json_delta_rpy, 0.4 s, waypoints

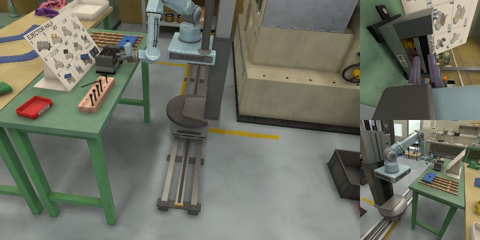R 414 474 894, 98 1 -19, 19 -1 98, 15. Base. Camera -99 1825 1597, 8 -77 -63, -99 -14 4

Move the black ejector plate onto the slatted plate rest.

{"arm": {"position": {"x": 9.5, "y": -0.3, "z": 0.0}, "rotation": {"roll": 0.1, "pitch": -0.1, "yaw": 0.0}}, "base": {"forward": 0.0, "left": 0.4, "turn_left": 0.0}}
